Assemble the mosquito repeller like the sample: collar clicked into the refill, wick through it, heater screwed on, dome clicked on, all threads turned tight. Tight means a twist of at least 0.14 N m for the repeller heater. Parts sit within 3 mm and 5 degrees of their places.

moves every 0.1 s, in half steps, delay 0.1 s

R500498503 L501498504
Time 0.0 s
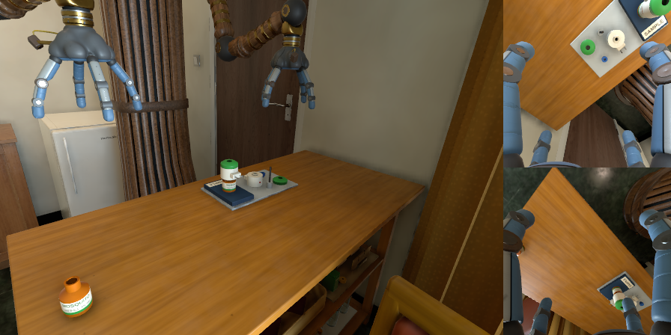C521 R400533418500600500571500570195t500390679i609500679m500609679r391500679e311467473 L530533499500600500429500430195t500610679i610500679m500390679r390500679e468488580

R507492510500502500500t500506500i494500500m500494500r506500500 L506498515
R521482519500508500500t500512500i489500500m500489500r511500500 L513498532
R544476538498512501500i489500500m500489500r511500500 L523498557
R566476556498512501500t500509500i489500500m500489500r511500500 L533498582
R580482566500512500500t500506500i489500500m500489500r511500500 L541498596
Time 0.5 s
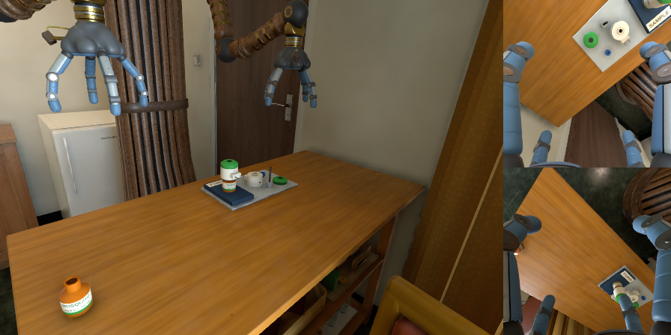C521 R407530423500600500576500565177t500402679i598500679m500598679r402500679e314469472 L534533508500600500429500430195t500610679i610500679m500390679r390500679e468490583

R583486566500514500500t500505500i489500500m500489500r511500500 L541500601
R583488566500512500500t500505500i489500500m500489500r511500500e557508480 L539498594
R582490565500512500500t500507500i489500500m500489500r511500500e554492462 L535498585
R582492565500512500500t500508500i489500500m500489500r511500500e554482452 L527498566
R583494566500510497500t500508500i489500500m500489500r511500500e565494467 L518498546
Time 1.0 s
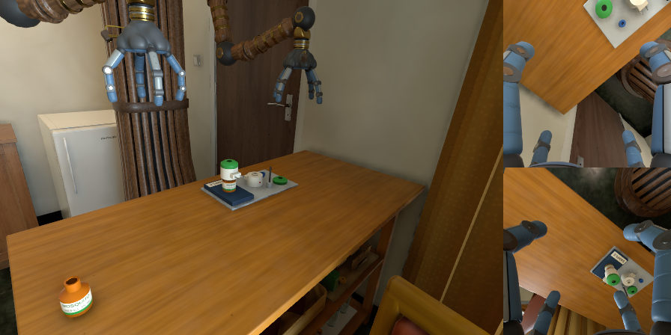C521 R428527439499600500582501557154t500410679i584500679m500584679r416500679e329472468 L544533531500600499429500430195t500610679i610500679m500390679r390500679e466493594

R582494567500510497500t500508500i489500500m500489500r511500500e570492471 L508498526
R583494569502512499500t500509500i489500500m500489500r511500500e574492473
R583494566500512500500t500509500i488500500m500488500r512500500e581502487 L501498504
R583496566499510498500t500509500i488500500m500488500r512500500e586512503
R582498567500510497500t500509500i488500500m500488500r512500500e584512512
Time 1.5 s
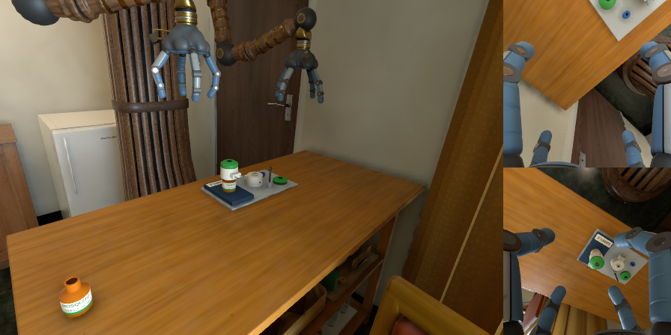C521 R451526457499600500588501547124t500423679i567500679m500567679r433500679e348471461 L546533537500600500429500430195t500610679i610500679m500390679r390500679e466493596

R582500567500512497500t500511500i487500500m500487500r513500500e585510513
R582502567499512498500t500512500i487500500m500487500r513500500e588506514
R580502566499512498500t500512500i487500500m500487500r513500500e589502516
R578506562500512497500t500513500i487500500m500487500r513500500e581500519
R570510558500512497500t500513500i487500500m500487500r513500500e574498519
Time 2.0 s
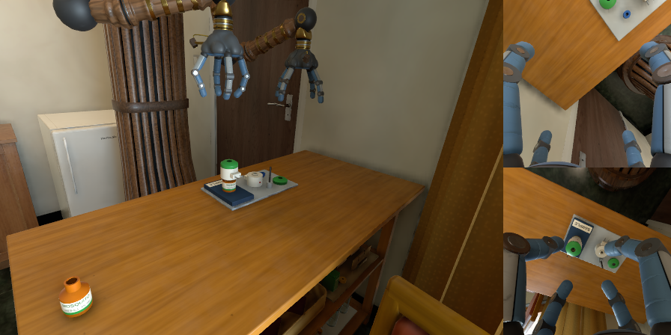C521 R474526475499600500593501536089t500440679i549500679m500549679r451500679e373473464 L547533537500600500429500430195t500610679i610500679m500390679r390500679e466493596

R553512544499512498500t500513499i487500499m500487499r513500499
R533514526499510498500t500513499i487500499m500486499r513500499
R514510512499506496500t500513500i492500500m500492500r508500500
R501504504t500511500i495500500m500495500r505500500
Rt500511500i496500500m500496500r504500500
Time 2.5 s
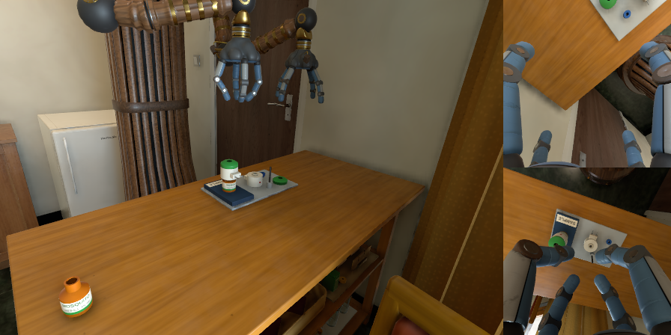C521 R488530485499600499596501527048t500462679i531500679m500530679r469500679e386473469 L547533537500600500429500430195t500610679i610500679m500390679r390500679e466493596

R497498500t500504498i492500497m500492497r508500497
Rt500516492i472500486m500472486r528500486
Rt500503500i499500500m500499500r501500500
Rt500500502m500506503
R497498502t500496505
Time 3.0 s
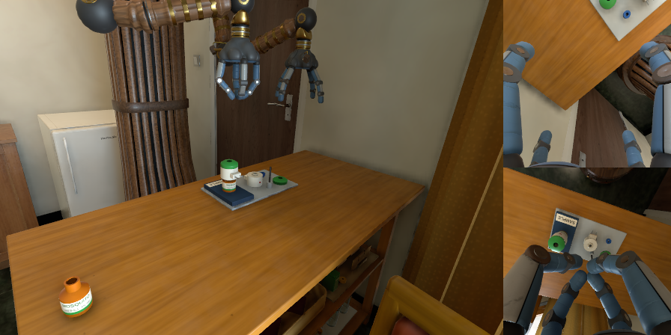C521 R487530485500600500596500527020t500476676i516500674m500516674r484500674e385473469 L547533537500600500429500430195t500610679i610500679m500390679r390500679e466493596

Rt500505498i493500497m500494497r507500497 L497498502
Rt500517490i474500484m500474484r526500484
Rt500500501i503500501m500503501r497500501
Rm500511505
R498498501t500490506 B500499501
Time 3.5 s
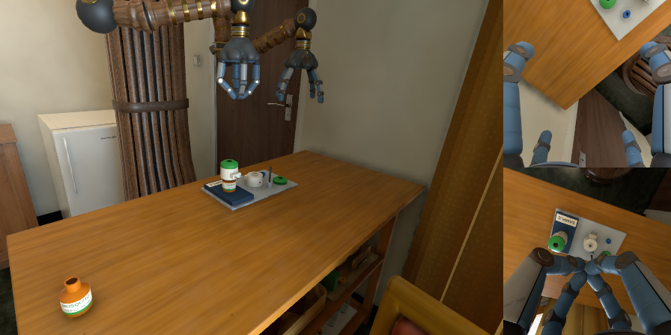C521 R487530485500600500596500527015t500480675i514499673m500515673r486499673e385474469 L547533537500600500429500430195t500610679i610500679m500390679r390500679e466493596

B502495511
B506487527
B511479543
B514473554
B516469562
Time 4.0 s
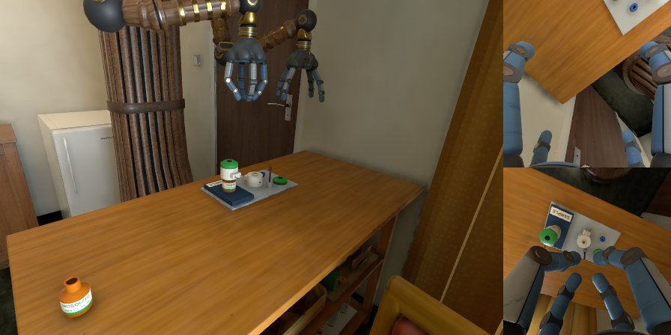C521 R495529489500600499593500536033t500473679i526500678m500526678r474500678e392474464 L549533547500600500436500423195t500610679i610500679m500390679r390500679e464493597

B517468565
B516470562
B514475554
B510481542
B506488526
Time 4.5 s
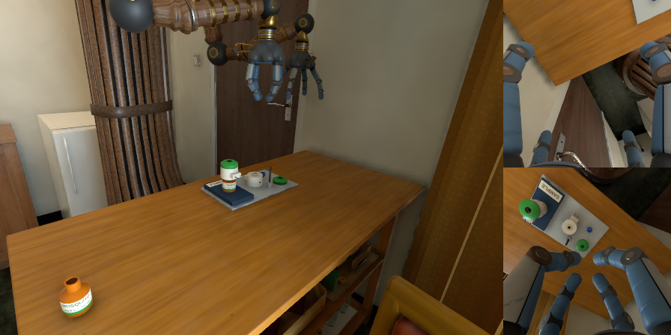C521 R510530497500600500583500556033t500473679i526500678m500526678r474500678e417473450 L550533565500600500455500411195t500610679i610500679m500390679r390500679e455493597

hold
R495496503500500500500
R497498502
hold
hold
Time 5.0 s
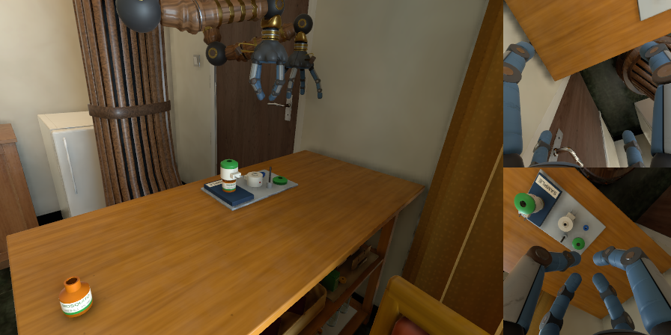C521 R512529499500600500581500559033t500473679i527500678m500526678r474500678e422474449 L550532569500600500458500409195t500610679i610500679m500390679r390500679e454494597

hold
hold
hold
hold
hold
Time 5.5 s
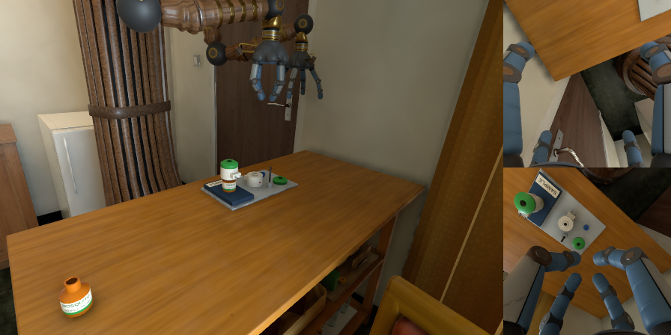C521 R512530499500600500581500559033t500473679i527500678m500526678r474500678e422473449 L550533569500600500458500409195t500610679i610500679m500390679r390500679e454493596

L498500501
R497508500e504506499 L498506501e506506498
R499520498e504518499 L497518500e505520497
R497532500e504532499 L497532500e505532497
R498540501e504538502 L497542500e505538497
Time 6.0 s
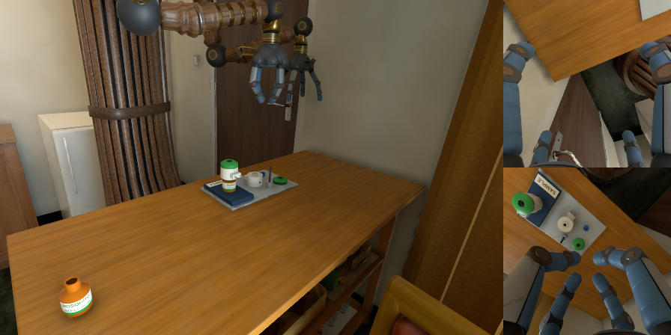C521 R512533499500600500581500559033t500473679i527500678m500526678r474500678e422476449 L550536569500600500458500409195t500610679i610500679m500390679r390500679e454496596

R498550501e502542503 L498550501e503540498
R498548501e501542502 L498548501e504540499
R497542500e503540500 L497542500e504540499
R497538500e504538499 L497538500e505538497
R497538500e504538499 L497538500e505538497
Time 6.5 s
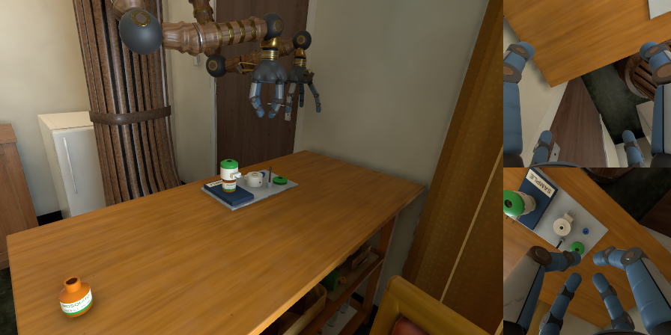C521 R512546499500600500581500559033t500473679i527500678m500526678r474500678e422487449 L550549569500600500458500409195t500610679i610500679m500390679r390500679e454507597

R497536500e504538499 L497536500e506538498
R497536500e504538499 L497536502e506538498
R497538500e504538499 L498536501e505538497
R497540500e504538499 L497540500e505538497
R497538500e504538499 L497538500e505538497
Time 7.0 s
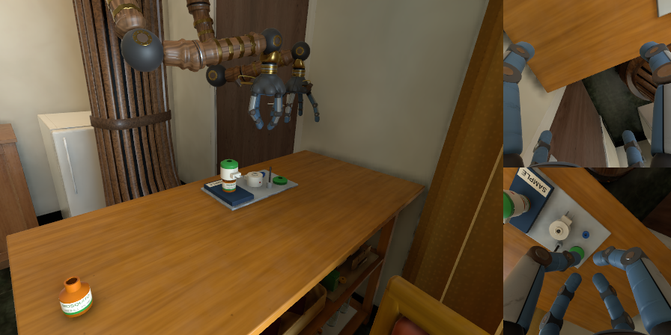C521 R512557499500600500581500559033t500473679i527500678m500526678r474500678e422498449 L550560569500600500458500409195t500610679i610500679m500390679r390500679e454518597

R498536501e504538499 L498536501e506538498
R498538501e504538499 L498536501e506538498
R496538501e504538499 L497538500e505538497
R497532500e504536499 L497532500e505538497
R498520501e506530498 L498520501e508532497
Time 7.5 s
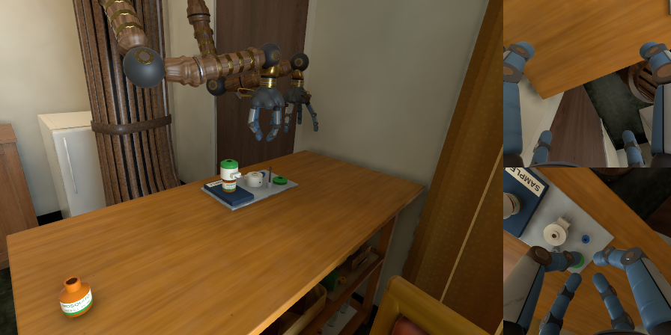C521 R512568499500600500581500559033t500473679i527500678m500526678r474500678e422509449 L550571569500600500458500409195t500610679i610500679m500390679r390500679e454529597

hold
hold
hold
hold
R497500500 L497500500
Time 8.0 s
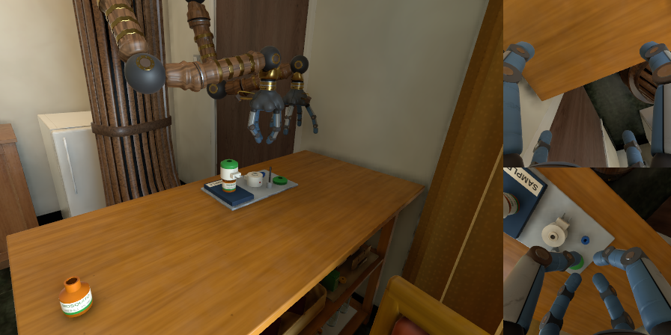C521 R512569499500600500581500559033t500473679i527500678m500526678r474500678e422513449 L550572569500600500458500409195t500610679i610500679m500390679r390500679e454533596

R497504500
R497520500
R499538498
R498566497500502500500
R497586495
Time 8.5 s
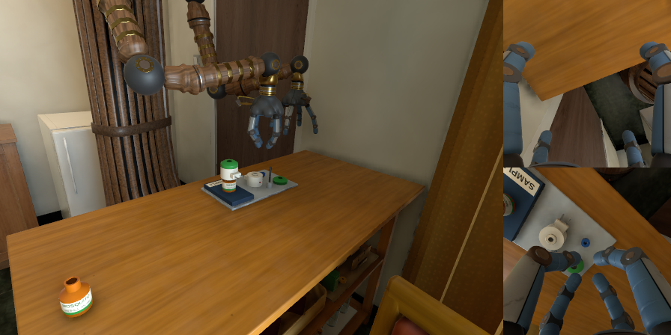C521 R513576499500600500581500559033t500473679i527500678m500526678r474500678e421514450 L550573569500600500458500409195t500610679i610500679m500390679r390500679e454533596

R498588497
R498578497e495510511
R497558500
R497536500
R497516500
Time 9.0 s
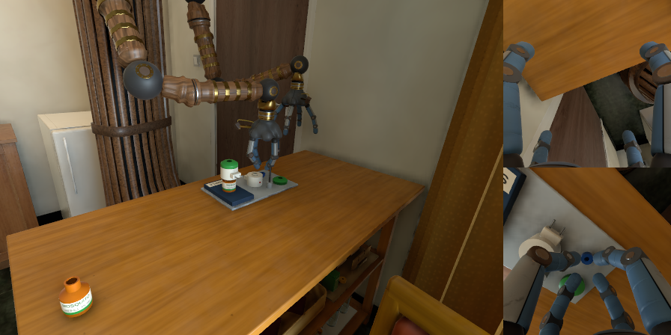C521 R512595498499600500582501558033t500473679i527500678m500526678r473500678e418518454 L550573569500600500458500409195t500610679i610500679m500390679r390500679e454534596

R497504500
hold
hold
R498508501
R498520501
R497526500
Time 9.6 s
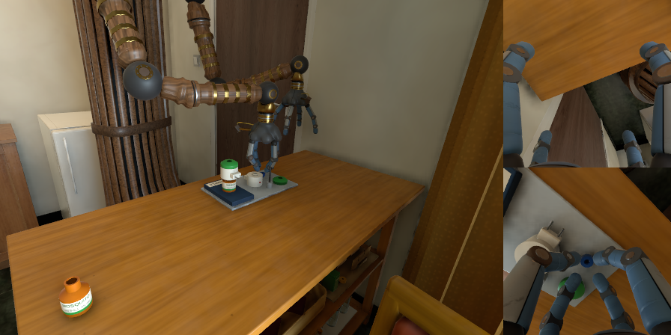C521 R512598498500600500582500558033t500473679i527500678m500526678r473500678e418519455 L550573569500600500458500409195t500610679i610500679m500390679r390500679e454534596

R497524500
R498518501
R497510500
R497504500
hold
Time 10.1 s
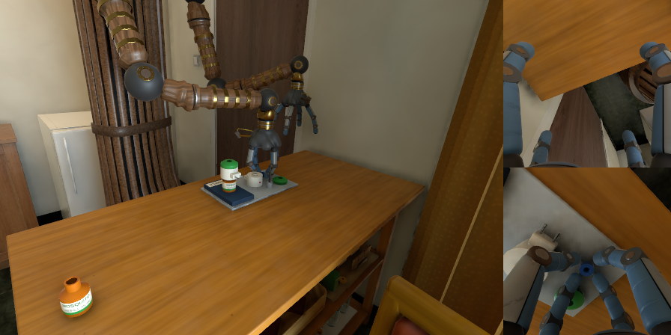C521 R512604498500600500581500558033t500473679i527500678m500526678r473500678e418520456 L550573569500600500458500409195t500610679i610500679m500390679r390500679e454534596

hold
Rt500503500i498500500m500498500r502500500
Rt500505500i496500500m500496500r504500500
hold
Rt500505500i496500500m500496500r504500500
Rt500505500i495500500m500496500r504500500
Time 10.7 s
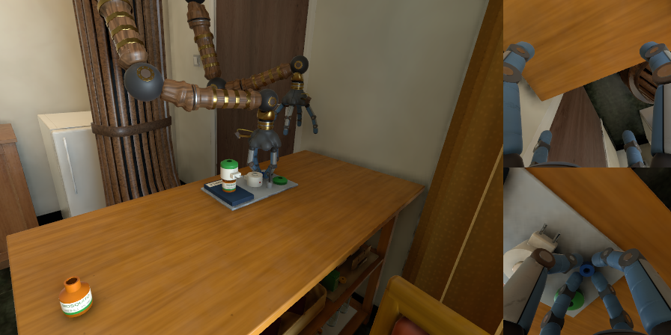C521 R512604498500600500582500558026t500478679i523500679m500523679r477500679e418520456 L550573569500600500458500409195t500610679i610500679m500390679r390500679e454534596

Rt500505500m500496500r504500500
Rt500505500i495500500m500495500r505500500
Rt500499500i495500500m500500499r505500500
Rt500504498i495500497m500494497r505500497
Rt500509494i488500492m500487492r512500492
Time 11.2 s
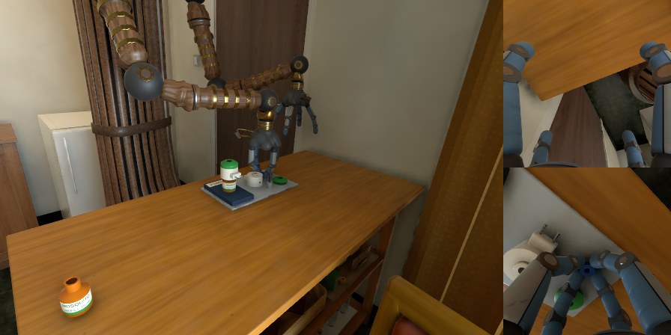C521 R512604498500600500582500558020t500481680i519500680m500521679r480500680e418520456 L550573569500600500458500409195t500610679i610500679m500390679r390500679e454534596

Rt500515492i481500488m500480489r519500488
Ri480500488m500480488r520500488
R497494500i481500489m500480489r519500489
R497476500
R497454500t500513492
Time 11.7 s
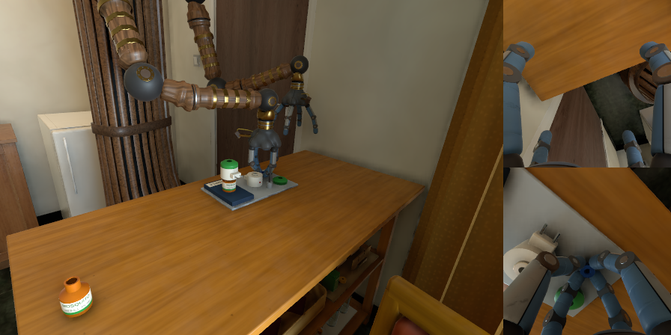C521 R512604498500600500581500558017t500483678i518500678m500519678r481500678e418520456 L550573569500600500458500409195t500610679i610500679m500390679r390500679e454534596

R494428492e503486476
R486412480
R473416455
R460430433
R450444418
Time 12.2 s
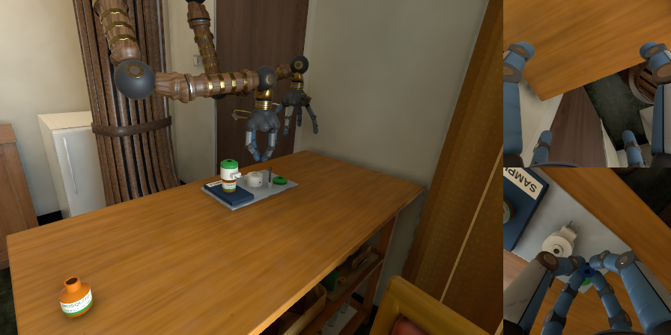C521 R508584491501600500582499558017t500483678i518500678m500520678r481500678e414518450 L550573569500600500458500409195t500610679i610500679m500390679r390500679e454533596

R445456411e443492454
R446468409e441490454
R445474404e440490459
R444480403e438488460
R442482404
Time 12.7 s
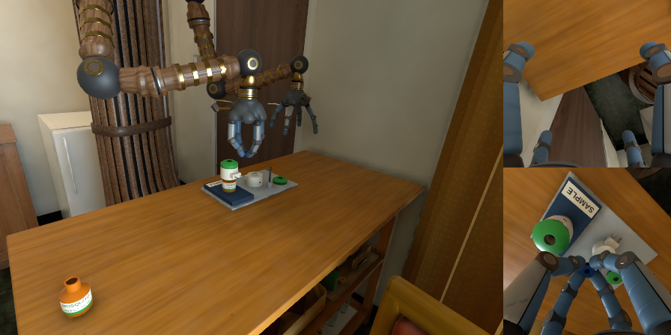C521 R494574466501600500582499558017t500483678i518500678m500520678r481500678e396517438 L550573569500600500458500409195t500610679i610500679m500390679r390500679e454533596

R442486404
R442488404
R442492404
R443492405
R443494405
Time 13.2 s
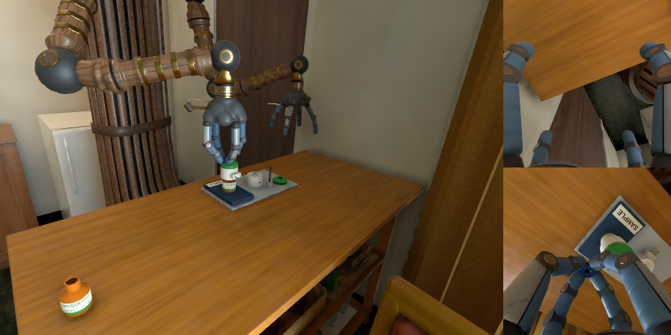C521 R478571440501600500581499558017t500483678i518500678m500520678r481500678e377513430 L550572568500600500458500409195t500610679i610500679m500390679r390500679e454533596

R444496407
R444498407e450472474
R443498405
R443500405
R444502407
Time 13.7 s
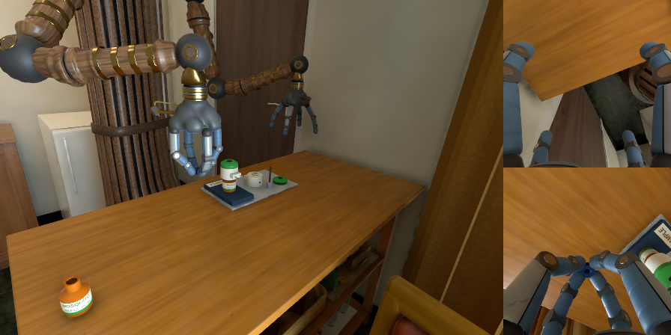C521 R463570413500600500581500558017t500483678i518500678m500520678r481500678e360507424 L550572568500600500458500409195t500610679i610500679m500390679r390500679e454533596

R444504407
R444506407
R444506407
R443508408
R444510407
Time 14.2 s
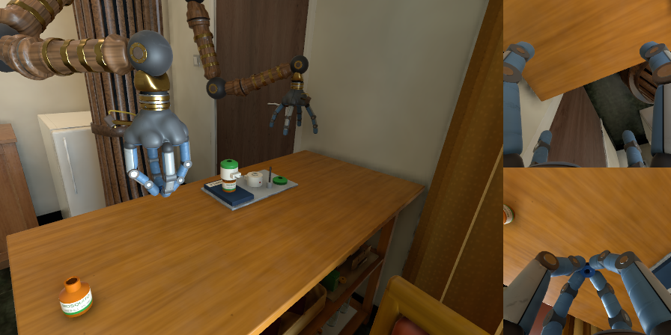C521 R449572389500600501581500558017t500483678i518500678m500520678r481500678e349501421 L550572568500600500458500409195t500610679i610500679m500390679r390500679e454533596

R446512409e485474482
R444514407e488474479
R443516408t500513493i481501489m499480489r519498489e493478483
R444520410e501480484
R446526413e508482484
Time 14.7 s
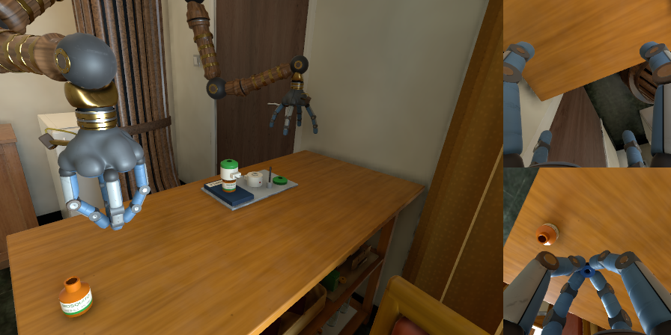C521 R432577360500600501581499558017t500483678i518500678m500519678r481500678e345495416 L550572568500600500458500409195t500610679i610500679m500390679r390500679e454534596

R452532421e516486484
R460536433
R475534457
R486528480r519500489
R496516498
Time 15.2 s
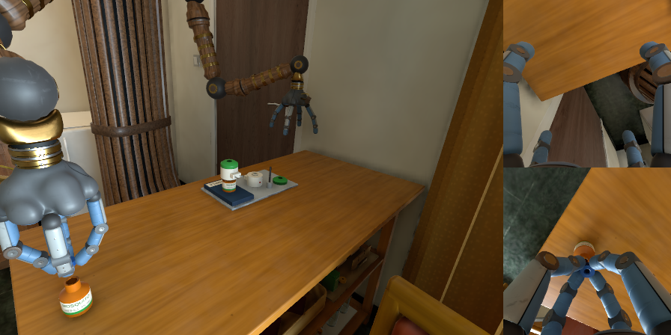C521 R422586342500600501581499558017t500483678i518500678m499519678r481499678e348491413 L550572568500600500458500409195t500610679i610500679m500390679r390500679e454533596

hold
hold
hold
hold
hold
Ri482499489m501481489r519501489
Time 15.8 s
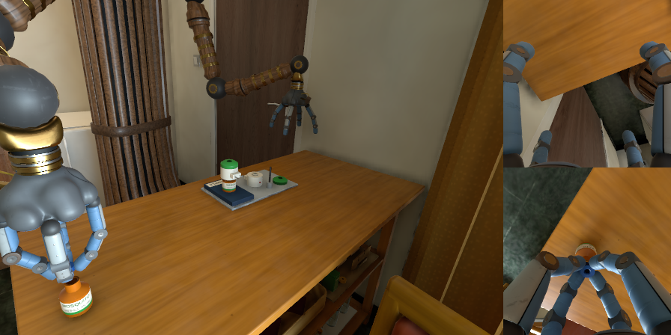C521 R421589342500600500582500558017t500483678i518500678m499519678r481499678e349492413 L550572568500600500458500409195t500610679i610500679m500390679r390500679e454533596

R501496504
hold
hold
hold
R503500498
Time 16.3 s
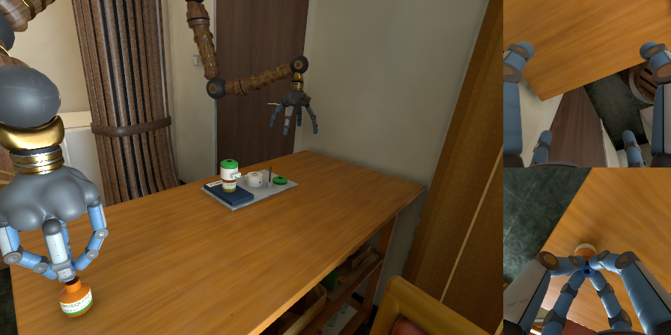C521 R422588342500600500582500558017t500483678i518499678m500519678r481500678e349492413 L550572568500600500458500409195t500610679i610500679m500390679r390500679e454533596

R507504495
R505506497
R501508502
R500508503
R500508503
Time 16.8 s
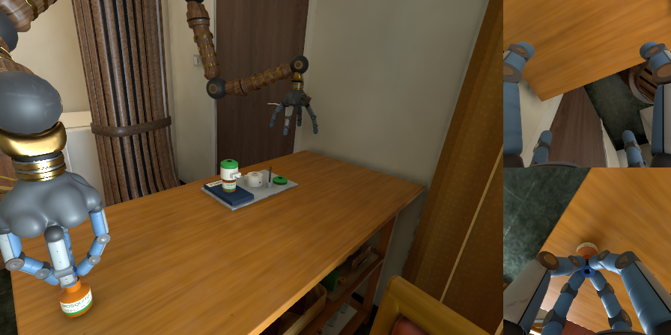C521 R423591341500600500582500558017t500483678i518499678m500519678r481500678e351492413 L550573568500600500458500409195t500610679i610500679m500390679r390500679e454533596

R500508503
R500506503
R500502503
hold
hold
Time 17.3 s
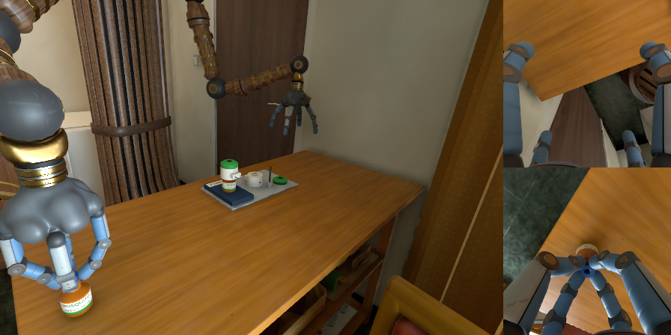C521 R423593341500600500581500558017t500483678i518499678m500519678r481500678e352493413 L550573568500600500458500409195t500610679i610500679m500390679r390500679e454533596

R496510505t500516490i478501486m499476486r523499486
R496524505t500525483i466501475m499464475r535499475
R496530505t500528481i462501472m499461471r539499471
R497534507i462500471m500460470r539500470
R497534507t500527481
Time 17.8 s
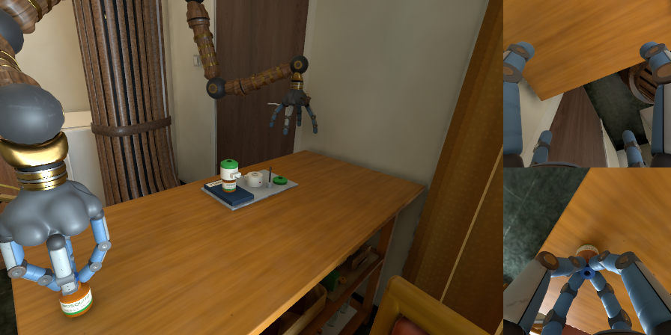C521 R423594341500600499582500558015t500484677i517500677m500519677r482500677e353493413 L550572569500600500458500409195t500610679i610500679m500390679r390500679e454533596

R497532507
R498514504
R500494503
R500486503e495490493
R498480504
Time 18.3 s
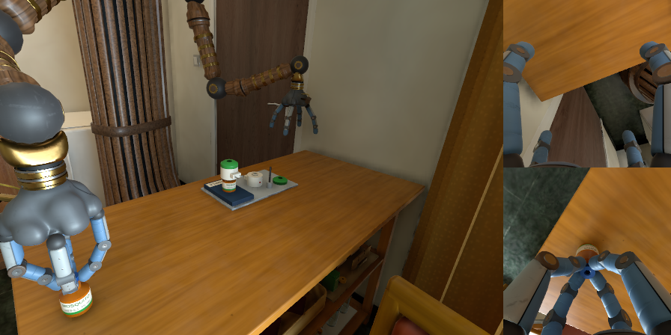C521 R423594341500600500582500558015t500484677i517500677m500519678r482501677e353494413 L550573568500600500458500409195t500610679i610500679m500390679r390500679e454533596

R499480506
R499488506
hold
hold
hold
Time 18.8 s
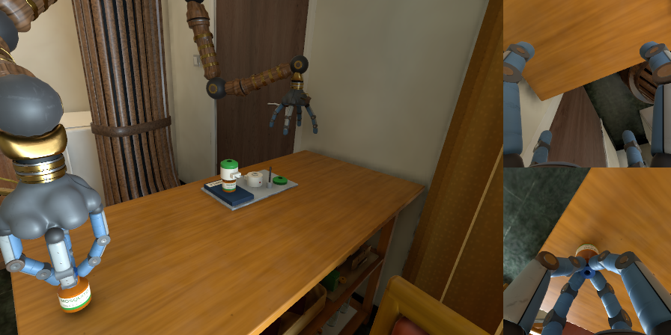C521 R423591341500600500582500558015t500484677i517500677m500519678r482501677e351492413 L550572569500600500458500409195t500610679i610500679m500390679r390500679e454533596

hold
hold
hold
R500506503t500514492i479500488m500478487r521499488
R500516503t500501500i499500500m500499500r501500500
R500514503t500499500i501500500m500501500r499500500
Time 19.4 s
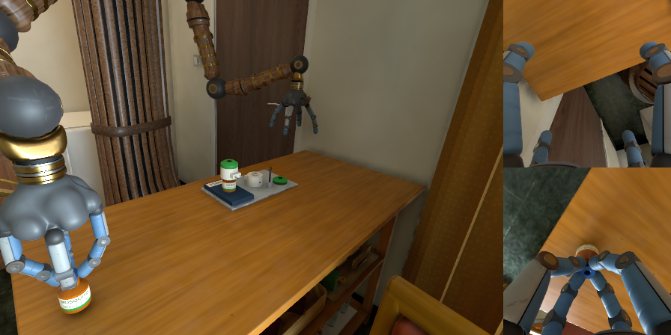C521 R423592341500600500582500558015t500484677i517500677m500519678r482501677e352492413 L550572568500600500458500409195t500610679i610500679m500390679r390500679e454533596

Rt500499499i501500499m500501499r499500499
R498500504t500498499i501500499m500501499r498500499
R498494504
R500476503m500501500
R501458504
